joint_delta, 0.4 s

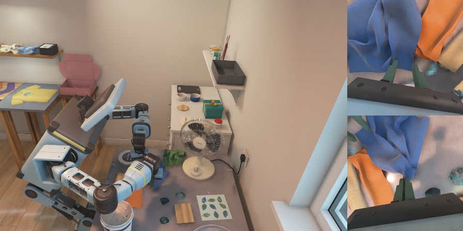R joints 127 38 -91 100 -83 80 -29, 538 -134 55, 0 20 -98, 100 0 0, 2. L joints 124 21 -91 111 -93 84 19, 445 21 28, 3 -8 -100, -95 -32 0, 40. Torso joints 265. Base. Camera 631 -1145 1129, 0 86 -52, 100 3 6

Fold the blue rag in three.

R500500500499500500500501 L487487484486487501500500 B500500500
